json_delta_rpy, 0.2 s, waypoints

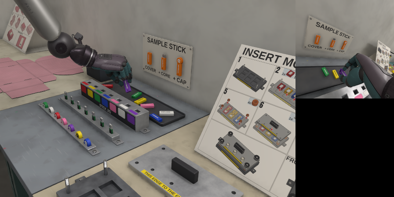R 657 10 92, 44 -3 -90, 73 -56 38, 5, tips 15 33 124, 16 62 125, 7 44 67, -10 41 59, -21 41 54. Base. Camera 145 -735 447, 58 70 -42, 78 -63 1

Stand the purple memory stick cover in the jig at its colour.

{"arm": {"position": {"x": -20.5, "y": -47.2, "z": 12.0}, "rotation": {"roll": 14.0, "pitch": -8.8, "yaw": -14.4}, "grip": 0.00, "thumb": {"thumb_x": 0.4, "thumb_y": 5.1, "thumb_z": -1.1}, "index": {"index_x": 0.0, "index_y": -4.0, "index_z": -1.0}, "middle": {"middle_x": 0.0, "middle_y": 0.0, "middle_z": 1.0}, "ring": {"ring_x": -0.1, "ring_y": -0.3, "ring_z": 0.6}, "little": {"little_x": 0.0, "little_y": 0.0, "little_z": 1.0}}, "base": {"forward": -0.2, "left": -0.6, "turn_left": 0.0}}
